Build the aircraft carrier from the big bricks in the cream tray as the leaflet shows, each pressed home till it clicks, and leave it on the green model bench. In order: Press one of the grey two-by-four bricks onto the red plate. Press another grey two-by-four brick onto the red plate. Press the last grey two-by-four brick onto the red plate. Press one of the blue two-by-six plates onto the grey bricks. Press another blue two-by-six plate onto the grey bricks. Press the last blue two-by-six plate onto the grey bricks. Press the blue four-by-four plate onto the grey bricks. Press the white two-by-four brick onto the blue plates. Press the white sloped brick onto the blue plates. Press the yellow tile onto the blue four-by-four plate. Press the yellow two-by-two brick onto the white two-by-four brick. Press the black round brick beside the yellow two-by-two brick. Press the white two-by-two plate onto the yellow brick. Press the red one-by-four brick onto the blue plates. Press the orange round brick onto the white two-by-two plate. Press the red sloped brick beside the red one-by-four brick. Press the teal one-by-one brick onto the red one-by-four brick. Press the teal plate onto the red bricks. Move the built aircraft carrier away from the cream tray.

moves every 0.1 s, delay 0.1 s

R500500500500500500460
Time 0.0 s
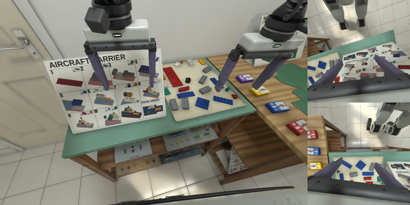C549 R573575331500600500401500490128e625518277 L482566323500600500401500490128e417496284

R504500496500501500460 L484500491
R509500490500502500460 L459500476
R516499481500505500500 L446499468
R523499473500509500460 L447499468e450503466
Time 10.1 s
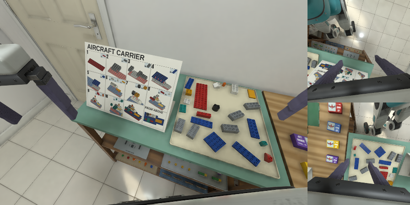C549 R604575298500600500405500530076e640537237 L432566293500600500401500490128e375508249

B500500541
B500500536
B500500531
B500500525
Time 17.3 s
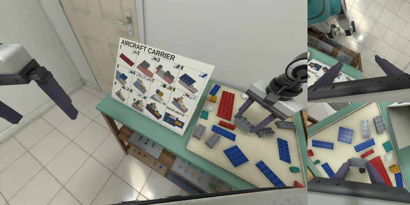C549 R594610318500600499461501592063e636532257 L433566293500600500401500490128e374508247

R500500528501531500500
R501501528501532500500
R502502527501532500500
R502503527500530500500
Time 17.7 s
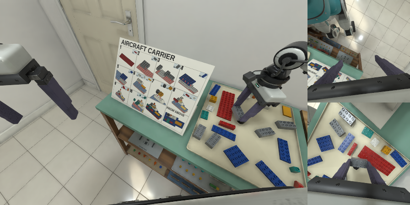C549 R594610330500600500509500600063e632529267 L433566293500600500401500490128e374508247

R501508526500524500500
R501514522501516500500
R501515513501508500500
R500513504
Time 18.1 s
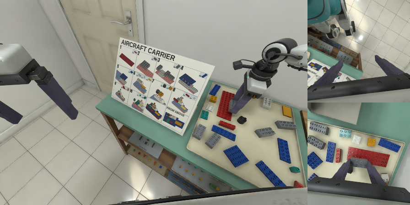C549 R594614341500600499544501590063e627529276 L433566293500600500401500490128e374508247

R500508500
hold
hold
hold
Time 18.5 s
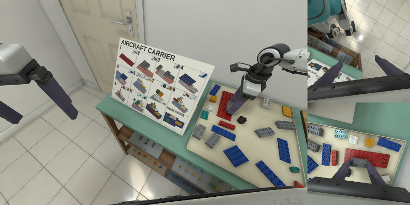C549 R594617342500600500546500589063e626530277 L433566293500600500401500490128e374508247

hold
R500501500
R500503500
R500504500
R500504500
R500508500e499498501
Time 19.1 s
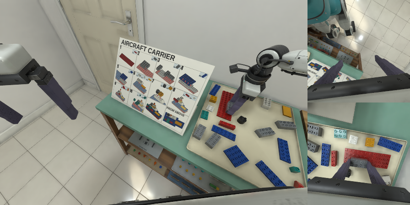C549 R594618342500600500546500589063e626530278 L433566293500600500401500490128e374508247

R500512500
R500517500
R500520500500500500500
hold
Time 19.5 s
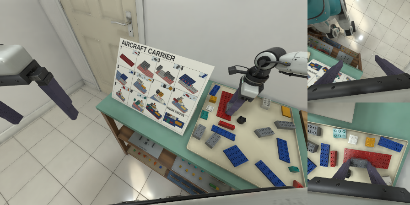C549 R594620343500600500546500589063e626530279 L433566293500600501401500490128e374508247

R501517500
R501510499
R500504500
R500502500
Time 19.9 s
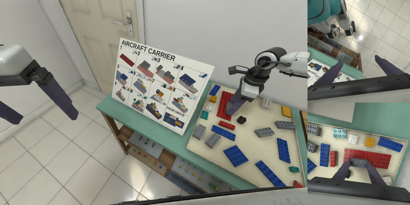C549 R595620343500600500546499589063e626530279 L433567293500600500401500490128e374508247

R500502500
hold
hold
hold
R500500500
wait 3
R500501500500500500514
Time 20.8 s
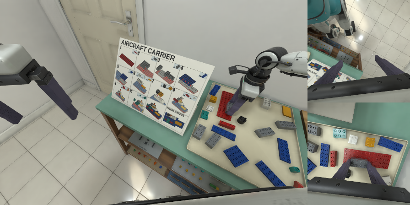C549 R594620342500600501546499589063e626530278 L433566293500600500401500490128e374508247

hold
hold
hold
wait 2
R500497500
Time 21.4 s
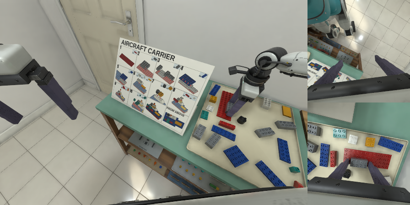C549 R594620342500600500546499589077e626530278 L433566293500600500401500490128e374508247

R500490500
R498483495
R493478485500501500500
R487479473
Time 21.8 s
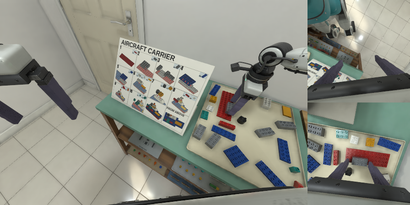C549 R594614341500600501546499589077e627529276 L433566293500600500401500490128e374508247

R482486463500502500500
R480494457499503500500
R479499455499504500500
R477501456499504500500
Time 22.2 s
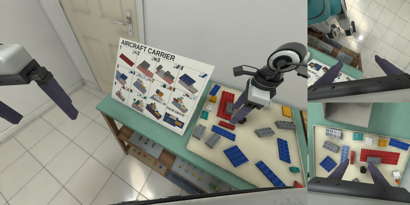C549 R586609324501600501550499587077e632529267 L433566293500600500401500490128e374508247

R473502457499503501500
R468502464499503501500
R460502476499503500500e492491520
R456502490499503500500e483486536
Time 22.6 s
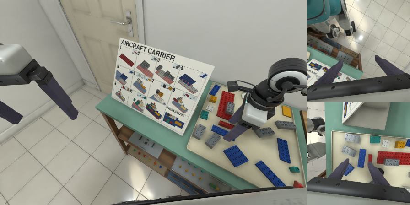C549 R573610307500600501554499584077e634531263 L433566293500600500401500490128e374508247

R457502505499503501500
R461503513499502501500
R468504515
R477507512500501501500
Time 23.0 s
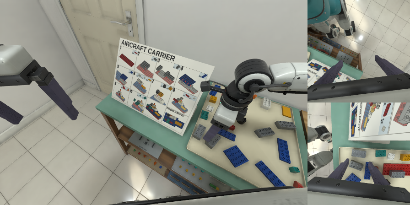C549 R555611309501600500557499582077e624526280 L433567293500600500401500490128e374508247

R486509507
R494508503
R499505501
hold
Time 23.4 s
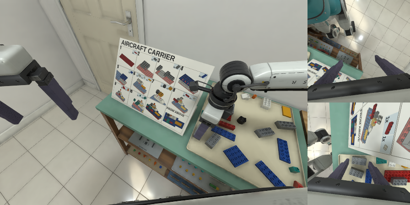C549 R550615311500600500558500582077e618526287 L433567293500600500401500490128e374508247

R500500500500500500500
hold
hold
R500509501
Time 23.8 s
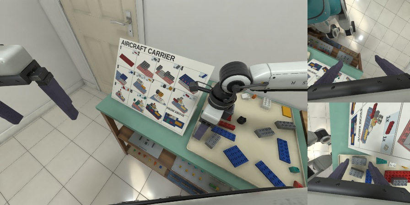C549 R550615311500600500558500582077e618526287 L433567293500600500401500490128e374508247

R500518501
R500517500e498504503
R500511500e498501502
hold
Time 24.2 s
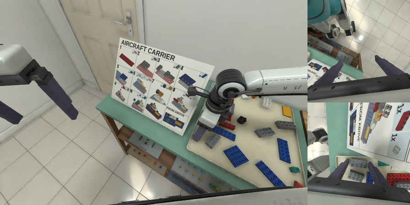C549 R550620312500600500558500582077e617528288 L433566293500600500401500490128e374507247

R500501500
hold
hold
hold
R500500500500500500475
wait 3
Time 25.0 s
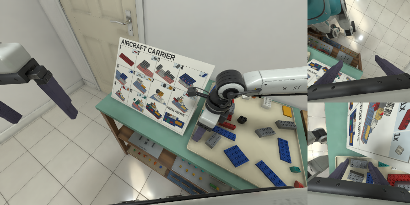C549 R550621312500600500558500582077e617528289 L433566293500600500401500490128e374507247

hold
hold
R501495500
R501486500
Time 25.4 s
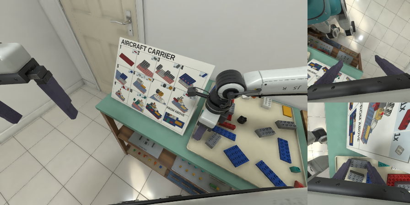C549 R550621312500600500558500582063e617528289 L433566293500600500401500490128e374507247

R510480498
R527478495
R540482493500498500500
R549488491500497500500
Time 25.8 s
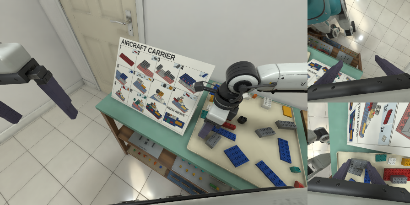C549 R556613311500600501558500582063e623526282 L433566293500600500401500490128e374507247

R553494493499497499500
R554496498499497499500
R548496511499497499500
R538496529500497499500e500497497
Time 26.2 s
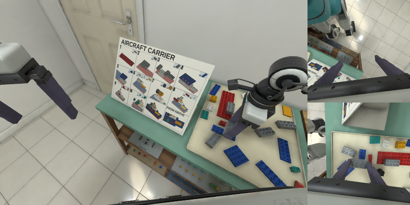C549 R578609309499600500554500584063e635531260 L433566293500600500401500490128e374507247

R523497544500497499500
R507497552500497499500
R497500554501496499500
R494502553
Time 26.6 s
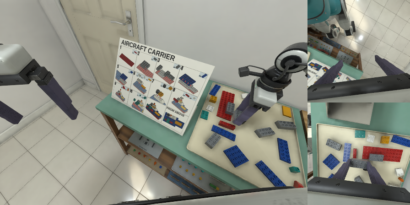C549 R589608326499600499550501587063e632528266 L433566293500600500401500490128e374508247

R494509545501498500500
R495517532e481499527
R497520520
R499518508
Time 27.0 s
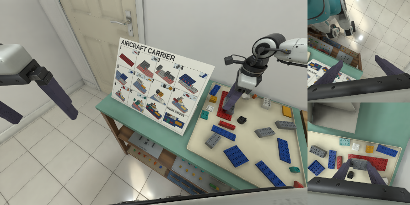C549 R586612344500600499547501588063e623527282 L433566293500600500401500490128e374508247

R500513501
R500505500501500500500
hold
R499500500
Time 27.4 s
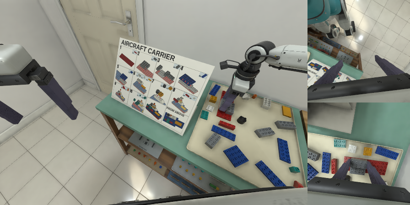C549 R586617347500600500547500588063e621528284 L433566293500600500401500490128e374508247

hold
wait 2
R501501500
R502503499
R502504499
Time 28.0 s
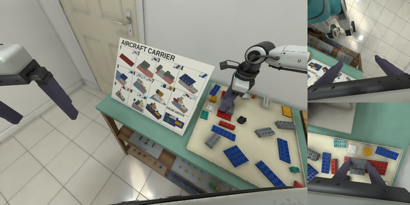C549 R586618347500600500547500589063e621528284 L433566293500600500401500490128e374508247

R500504500
R500508500
R500512500
R500516500
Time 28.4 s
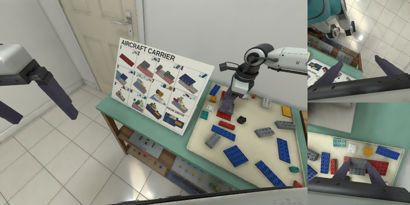C549 R587619347500600500546500589063e621529284 L433566293500600500401500490128e374508247

R500519500
R500518500
R500517500
R500510500
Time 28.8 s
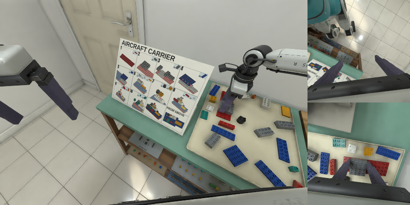C549 R587620348500600501546499589063e621530285 L433567293500600501401500490128e374508248

R500504500
R500502500
hold
hold
hold
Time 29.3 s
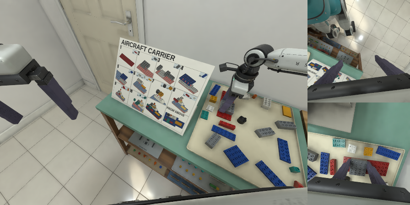C549 R587620347500600501547499589063e621529284 L433566293500600500401500490128e374508247

hold
R500500500500500500500
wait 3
R500500500500500500510
hold
hold
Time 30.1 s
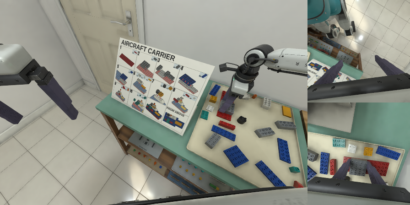C549 R587620346500600501546499589063e621529284 L433566293500600500401500490128e374508247

hold
hold
hold
R500498500
R500491500
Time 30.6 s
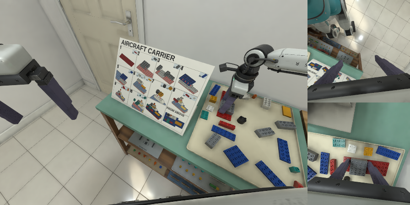C549 R587620346500600501546499589073e621529284 L433566293500600500401500490128e374508247

R499485494
R499482481500502500500
R501484468499505500500
R501490459499508500500
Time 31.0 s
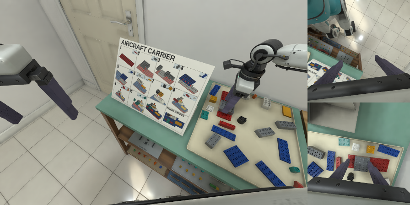C549 R586614342500600501548499588073e624528280 L433566293500600500401500490128e374508247

R497496454500510500500
R491499453500510500500
R483499456499510500500
R474499461499510500500
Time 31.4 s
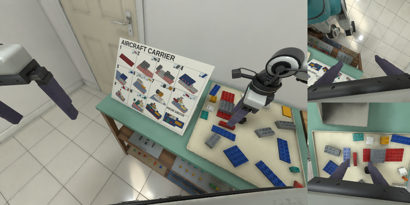C549 R584611321500600501561499579073e632530266 L433566293500600500401500490128e374508247

R467500467499510501500
R464501473499509501500e493494513
R465502479499507500500
R471503484499505500500
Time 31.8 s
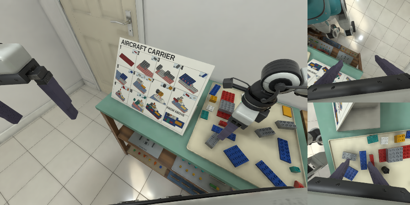C549 R570610307500600501571499570073e633528266 L433566293500600500401500490128e374507247

R478505488499503501500
R487508493
R495508497
R498505499
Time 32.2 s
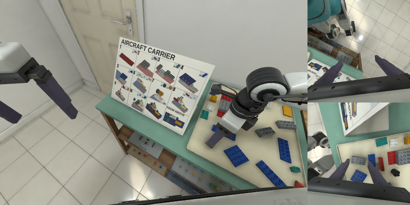C549 R562613302500600500574500567073e629527273 L433566293500600500401500490128e374507247

hold
hold
R501500500500501500500
hold
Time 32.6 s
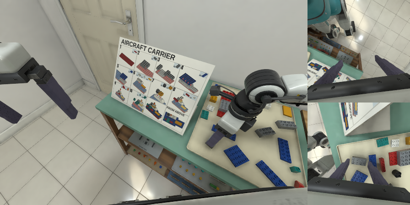C549 R562614302500600500574500567073e628528274 L433566293500600500401500490128e374507247

R500500500
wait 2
R500509500
R500518500
R500517500
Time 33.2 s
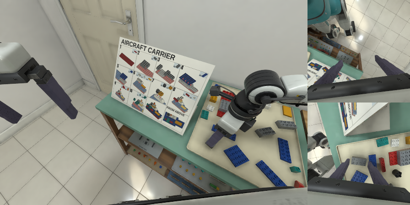C549 R562615302500600500575500567073e628528274 L433566293500600500401500490128e374507247

R500511500
R500505500
hold
hold
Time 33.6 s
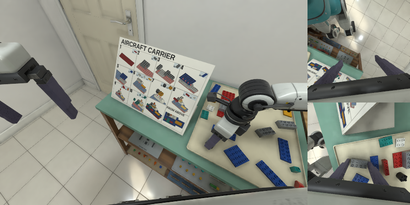C549 R562621302500600500575500567073e628530275 L433566293500600500401500490128e374507247

hold
R500500500
hold
hold
R500500500500500500479
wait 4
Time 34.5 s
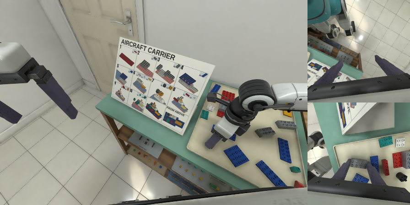C549 R562621302500600500574500567063e628530275 L433566293500600500401500490128e374507247

hold
R500495500
R500487500
R505481503500504500500
R514478508500513500500
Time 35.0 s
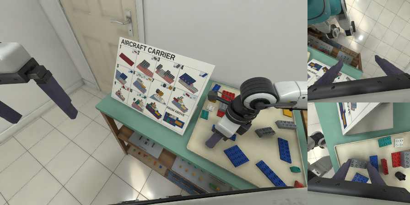C549 R561618302500600500574500567063e628529274 L433566293500600500401500490128e374507247

R521481513500521500500e509495483
R526489517499527500500
R527496520499530500500
R526498522500531499500
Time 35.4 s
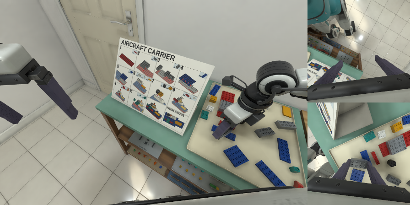C549 R570611308499600500591500542063e632528268 L433566293500600500401500490128e374508247

R523498525500531499500
R518498528501531499500
R514500531501531499500
R511501532500531500500e492493515
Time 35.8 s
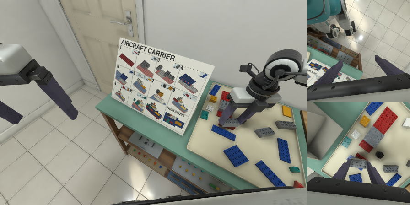C549 R580610319500600500600500495063e632529267 L433566293500600500401500490128e374508247

R509505529500526500500
R507512524501518499500
R504517516501510500500
R502515507501504500500
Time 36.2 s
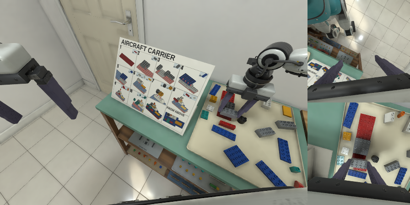C549 R584612331500600499590500457063e628527274 L433566293500600500401500490128e374507247

R500510501
hold
R500501500
hold
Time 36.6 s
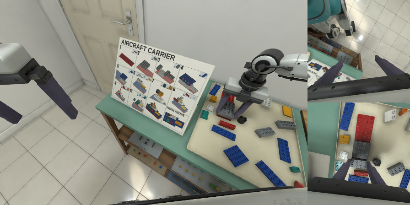C549 R584617333500600500589500454063e627528276 L433566293500600500401500490128e374507247

hold
hold
R502501502
R503502503
R502503502
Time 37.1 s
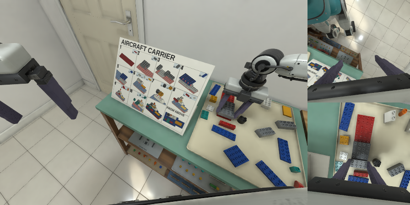C549 R585617334500600500589500454063e627529276 L433566293500600500401500490128e374507247

R501504501
R500508501
R500512501
R500516500
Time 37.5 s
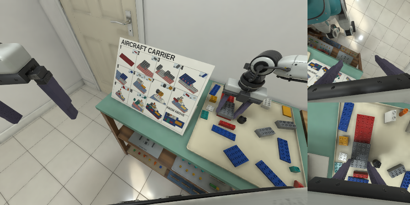C549 R585619335500600500589500454063e627529277 L433566293500600500401500490128e374508247

R500518500
R501518500
R501517500
R501510500
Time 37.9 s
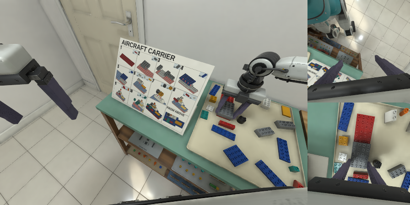C549 R585620335501600500589500454063e627530278 L433566293500600501401500490128e374508248

R500503500
R500502500
hold
R500501501
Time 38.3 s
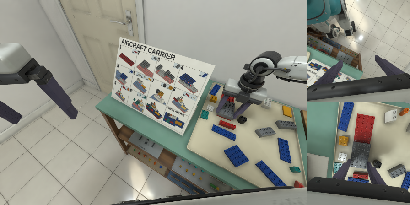C549 R585619334501600500589500454063e627529276 L433566293500600500401500490128e374507247

hold
hold
R500501500
hold
hold
R500501500500500500514
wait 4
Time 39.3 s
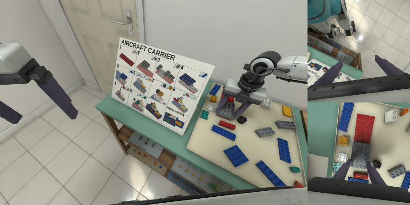C549 R585619334501600500589500454068e627529276 L433566293500600500401500490128e374507247

hold
R500495500
R500486500
R508479495500496501500
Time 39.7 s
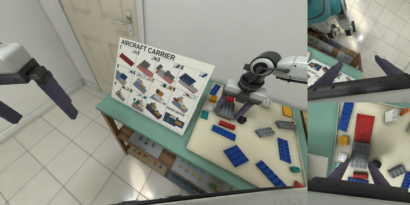C549 R585619334501600500589500454077e627529276 L433566293500600500401500490128e374507247

R522477485500489500500
R534482477500482500500
R542491473499477500500
R545499471499474500500
